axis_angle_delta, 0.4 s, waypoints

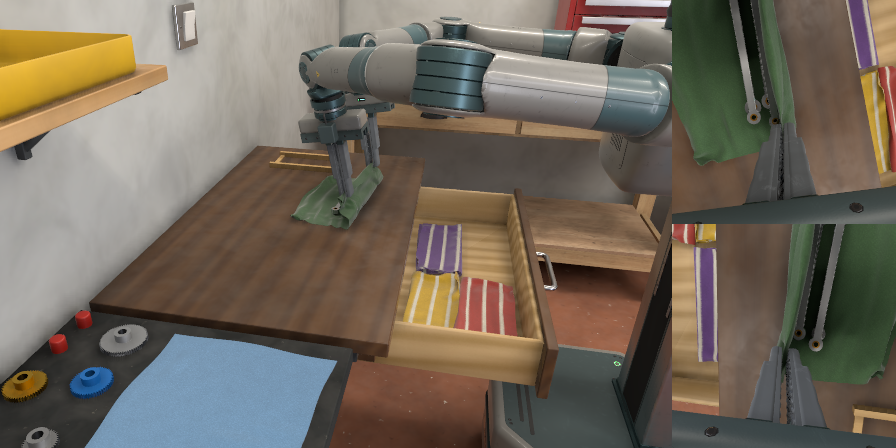R 636 -52 879, -18 9 -98, 98 -10 -19, 6. L 662 148 883, -18 -7 -98, -98 11 17, 2. Base. Camera 461 1190 1333, 19 -88 -45, -98 -21 1

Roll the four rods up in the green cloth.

right position: 2.7 -0.3 -1.3; rotation: 0.01 1.00 -0.01 4.8; gripper: 0.7
left position: 2.7 -0.3 -1.5; rotation: 0.08 1.00 0.00 4.7; gripper: 0.0
base: 0.0 0.0 0.0
